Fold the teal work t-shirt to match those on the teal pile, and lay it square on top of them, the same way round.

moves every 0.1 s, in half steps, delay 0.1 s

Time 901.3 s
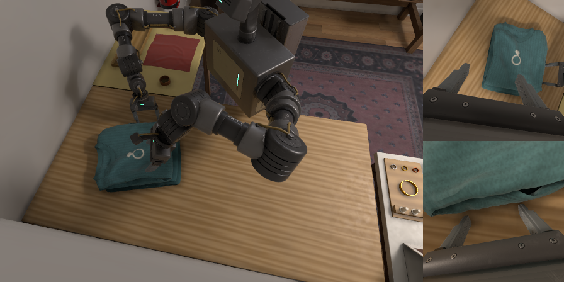C563 R413751404504594466400501490092e393671485 L439682328446584495490500599089e532630305

R501500485496500500500
R502500487
R502500487497500501500
R501500489
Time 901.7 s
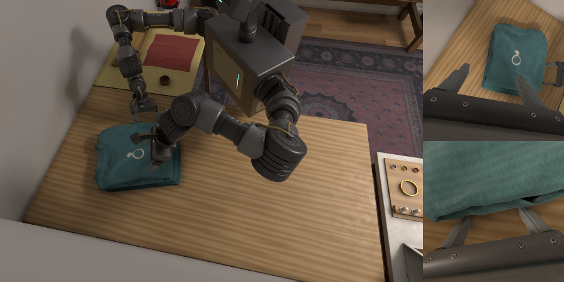C563 R413750402504593463400500490092e393672484 L439682328446584495490500599089e532630305

R501500489
R501498489501500498500
R500494491503500499500
R502492492504500500500
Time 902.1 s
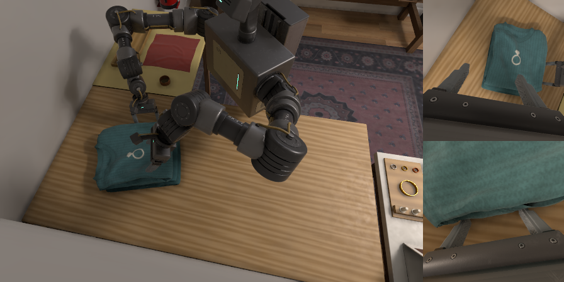C563 R414750399504593463400501490092e394672482 L439682328446584495490500599089e532630305

R501492494
R501492494504500500500
R500492496506500501500
R501492494506500501500
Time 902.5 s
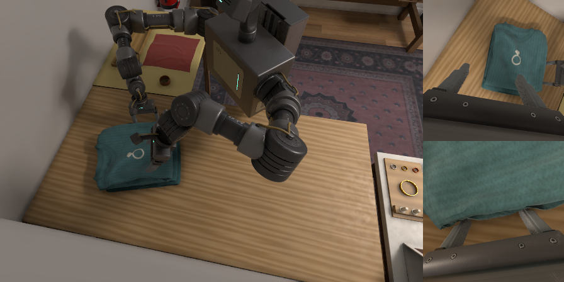C563 R414748398504594466400501490092e394669479 L439682328446584495490500599089e532630305

R501494494506500501500
R501492494506500501500
R501492494506500501500
R501492494506500501500
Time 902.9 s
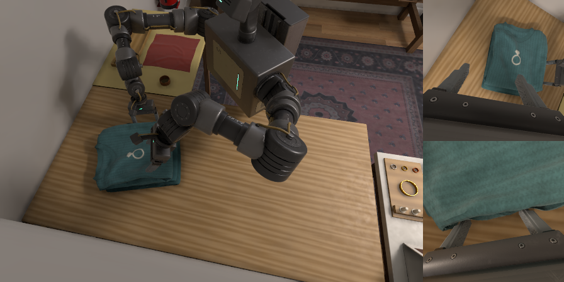C563 R414746397503595470400501490092e395667475 L439682328446584495490500599089e532630305

R501494494508500502500
R500494496509500500500
R499494493509500500500 L500502500
R502494492509500500500
